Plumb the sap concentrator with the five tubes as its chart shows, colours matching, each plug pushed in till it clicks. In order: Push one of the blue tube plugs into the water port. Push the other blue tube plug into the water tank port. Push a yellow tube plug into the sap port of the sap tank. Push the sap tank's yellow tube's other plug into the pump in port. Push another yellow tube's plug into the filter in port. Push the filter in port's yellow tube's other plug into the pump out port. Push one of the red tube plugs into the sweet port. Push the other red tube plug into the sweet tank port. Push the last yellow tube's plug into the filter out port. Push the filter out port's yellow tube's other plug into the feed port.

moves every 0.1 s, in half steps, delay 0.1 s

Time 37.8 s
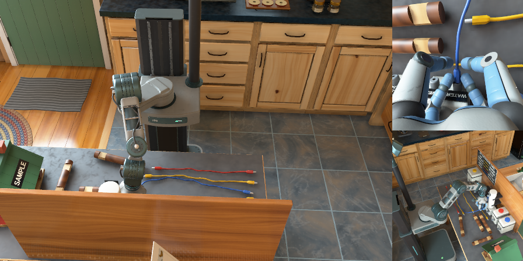C547 R443835461484599504564513424032t500474657i524500657m500526657r474500657e444735520

R499496502t500495500i506500500m500504500r496500500
R501486507
R507472514t500497500
R515456531498496499500
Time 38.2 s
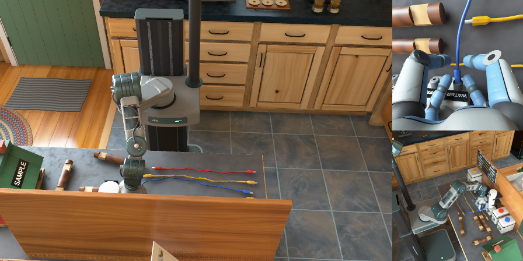C547 R443834462484599504564514424041t500470657i530500658m500529658r470500658e444733522

R521446548496490498500
R531454570493480497500
R543470582491472496500
R561482576491468496500
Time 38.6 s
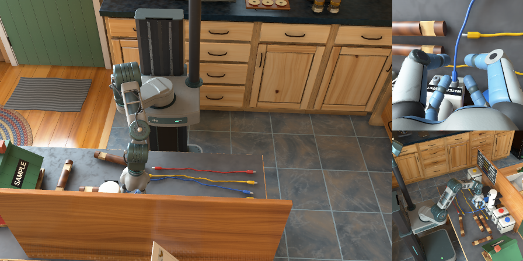C547 R450824475485599496574508433041t500470657i531500658m500530657r470500658e443722537

R574488560492466494500
R591492542492464492500
R598496529494464493500
R605498519494466493500
